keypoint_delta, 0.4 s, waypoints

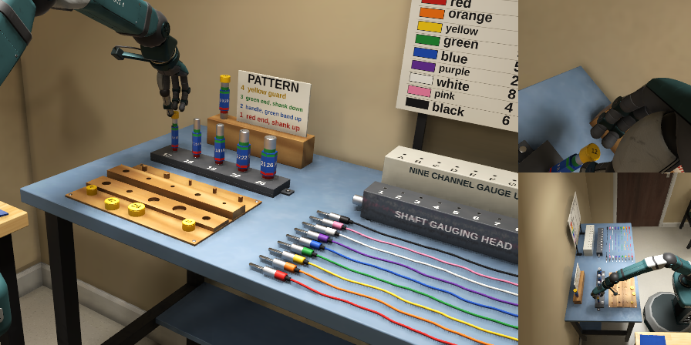R -176 380 1294, 3 100 6, 34 -7 94, 25, tips 14 27 124, 24 67 125, 6 67 125. Base. Camera 505, 2 38 92, 100 -5 0

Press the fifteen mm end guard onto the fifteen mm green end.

R468495446498501494500501503t500500500i500500500m500500500 B500500500
